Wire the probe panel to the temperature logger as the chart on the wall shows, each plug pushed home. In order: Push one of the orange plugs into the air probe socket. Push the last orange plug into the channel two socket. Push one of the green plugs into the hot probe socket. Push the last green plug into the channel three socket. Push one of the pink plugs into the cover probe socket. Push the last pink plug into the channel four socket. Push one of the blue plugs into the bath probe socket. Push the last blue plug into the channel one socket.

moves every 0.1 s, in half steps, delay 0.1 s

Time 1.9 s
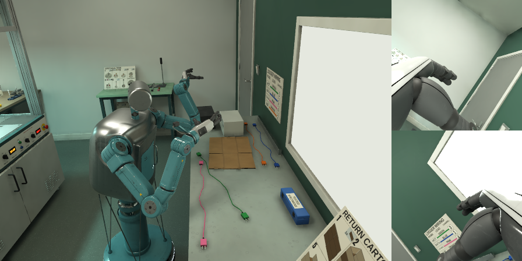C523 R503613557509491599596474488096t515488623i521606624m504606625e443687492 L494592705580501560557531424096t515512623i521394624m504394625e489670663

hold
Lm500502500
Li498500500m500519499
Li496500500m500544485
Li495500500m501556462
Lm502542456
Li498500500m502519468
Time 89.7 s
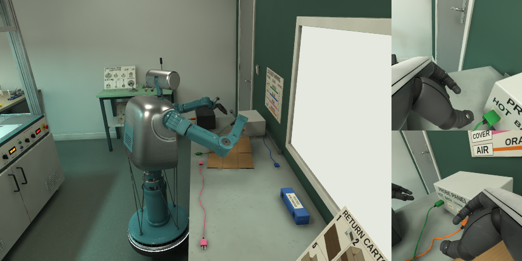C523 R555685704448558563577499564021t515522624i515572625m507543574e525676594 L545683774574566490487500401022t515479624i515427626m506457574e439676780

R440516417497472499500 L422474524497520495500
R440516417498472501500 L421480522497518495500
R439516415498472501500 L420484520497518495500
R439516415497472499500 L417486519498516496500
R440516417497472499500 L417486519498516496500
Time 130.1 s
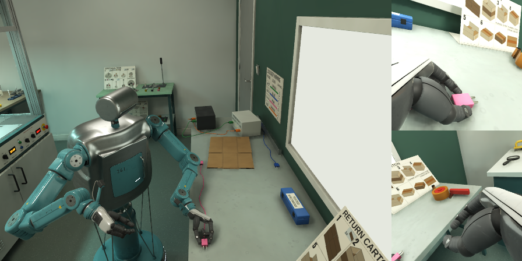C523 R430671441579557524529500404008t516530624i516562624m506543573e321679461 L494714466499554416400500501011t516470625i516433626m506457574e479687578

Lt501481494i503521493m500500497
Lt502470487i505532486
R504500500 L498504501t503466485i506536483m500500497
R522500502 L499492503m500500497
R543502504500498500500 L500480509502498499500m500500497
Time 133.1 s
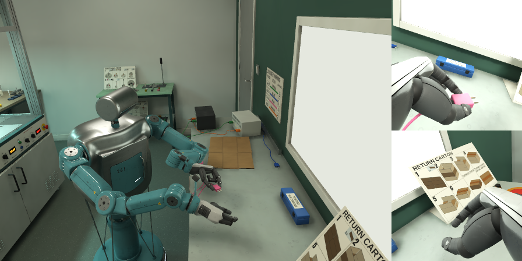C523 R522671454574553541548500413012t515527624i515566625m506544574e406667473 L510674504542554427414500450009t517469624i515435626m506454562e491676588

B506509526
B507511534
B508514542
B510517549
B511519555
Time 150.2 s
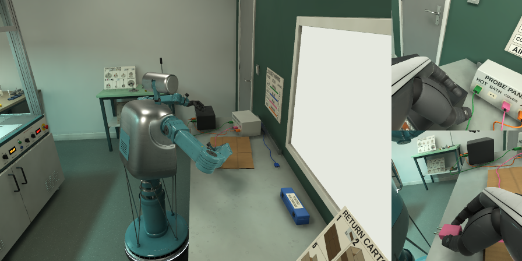C523 R496703628423561519524500597009t516530624i515564626m507544567e503657531 L508671753573557461453500412013t515473624i515434625m506457574e393658770

R541492535500538500500m500500497 L569500463e587530497
R541492535500536500500t501517495i503482494m500500497 L571500462e585526493
R541492535500536500500t501520493i502478492m500501498 L569500463501500497500e583524485
R541492535502538499500t501518494i502480493m500501498 L569500463e578522481
R541494535502538499500t502522493i504477492 L569500463499500498500e579518478
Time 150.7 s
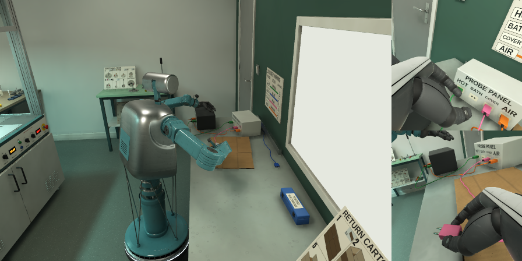C523 R507701638434561543555500584010t516530624i515564626m507545563e503654531 L527671743573556461453500412013t515473624i515434625m506457574e415665768

R541494535500538500500t502525491i505474490 L569502463e577514475
R541492535500538500500t503529489i505471488 L569502463499500498500e574512472
R539490536500536500500t504532487i502468485 L567498464e569508468
R537490535500534500500t507534485i500466483 L565498465e566504467
R538492534500536500500 L567500464499500498500e564502463
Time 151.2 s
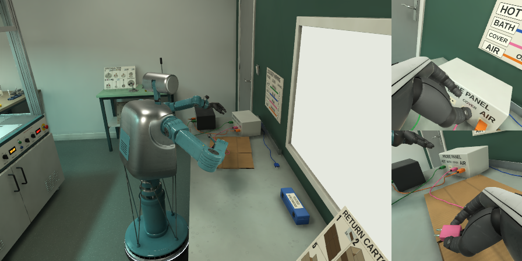C523 R518699648451561562579501561009t514530624i516563626m507545562e505660533 L545671733573555460453500412013t515473624i515434625m506457574e435667760

R541492535502538499500t507533486i506469485 L569502463e563500462
R544492536502540499500i506468485 L567500464e562498458
R542492536500540500500t506535484i507466483 L567500464501500497500e558496456
R539492536499538498500t504535484 L562500467e552494457
R536492533499534498500i507466484 L554500469499500498500e545492460
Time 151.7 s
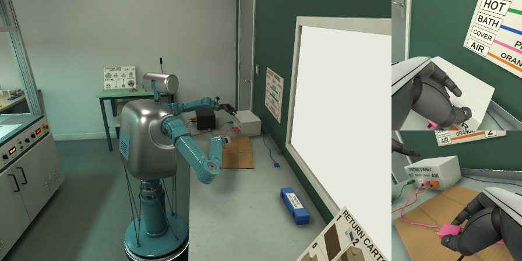C523 R530697658475561576595500531009t518530624i515563626m507545562e502684544 L563671724574554460452500412013t515473624i515434625m506457574e451666748

R531494529500528500500 L544500476
R523496522500522500500 L534500482
R514498513499514498500t501528489i505472488 L521500489
R506498506499506498500t500520493i504478492m500500499
R501500502500502500500t499516495i503483494
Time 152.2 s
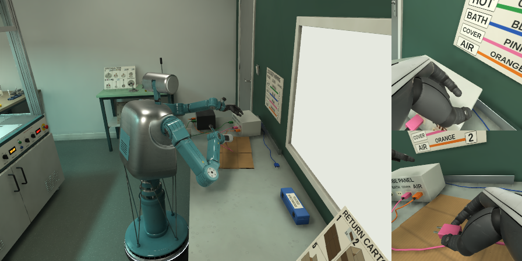C523 R536696663489561579599500514009t518530624i516563626m507545562e502694555 L571671719574554460452500412013t515473624i515434625m506457574e457665742

Ri502482494
Rm500500501
L500500500
hold
B500503499
B499507497
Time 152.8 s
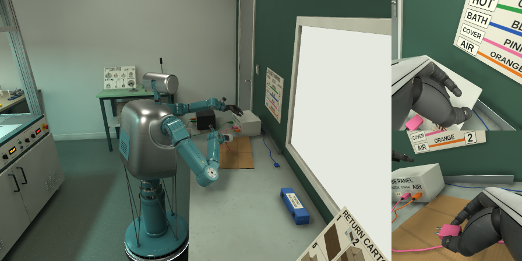C523 R536696663489561579599500514010t516529624i516563626m507545562e501694556 L571671720574554460452500412013t515473624i515434625m506457574e457665743

B497511494
B496515490
B495520487
B494525485
B493529483
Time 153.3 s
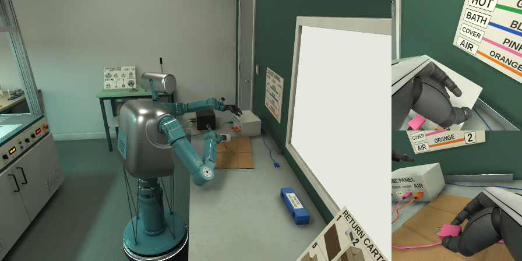C523 R531696665492561579599500510010t516529624i516563626m507545562e491694559 L568671720573554457449500414013t515473624i515434625m506457574e455665748

B492533481
B492537478
B491541475
B490544473
B489548471
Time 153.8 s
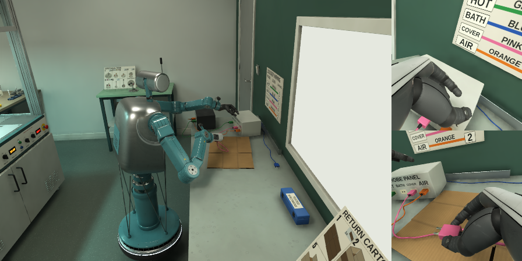C523 R519696670498561579600500502010t516529624i516563626m507545562e470694568 L561671722569554451442500418013t515473624i515434625m506457574e451665760

B489551469
B488554467
B487557466
B487560464
B487563462
